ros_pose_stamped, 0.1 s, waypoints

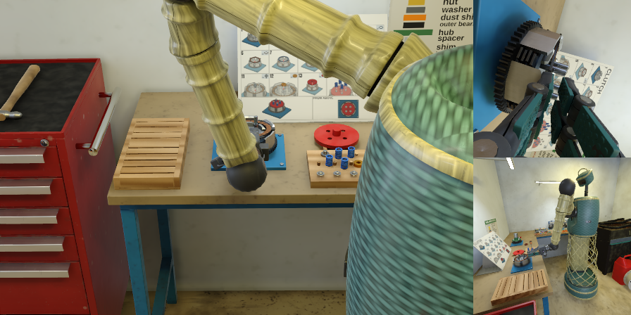R 560 -616 96, 31 -93 -19, 6 -18 98, 10. Base. Camera 103 688 895, 30 -80 -53, -94 -34 -3
pose: {position: {x: 0.5597, y: -0.6156, z: 0.0956}, orientation: {x: 0.762, y: 0.122, z: 0.101, w: 0.628}}
gripper: {position: 0.0098}
base: {forward: 0.0000, left: 0.0000, turn_left: 0.000}

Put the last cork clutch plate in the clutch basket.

pose: {position: {x: 0.5556, y: -0.6039, z: 0.0956}, orientation: {x: 0.763, y: 0.122, z: 0.102, w: 0.627}}
gripper: {position: 0.0094}
